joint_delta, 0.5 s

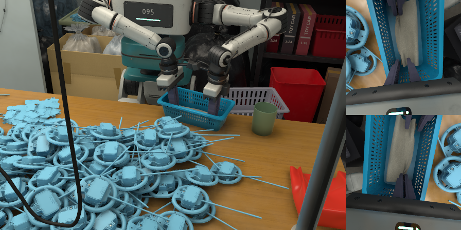R joints 103 -11 -112 81 -71 59 12, 381 161 20, 0 17 -99, 96 -28 -5, 3. L joints 106 58 -115 103 99 -80 -65, 432 307 34, -9 -1 -100, -95 29 8, 24. Torso joints 242. Camera 1611 334 749, -85 -13 -52, -17 99 3

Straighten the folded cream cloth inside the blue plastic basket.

R497498495500497497502501 L478494496493487520500500
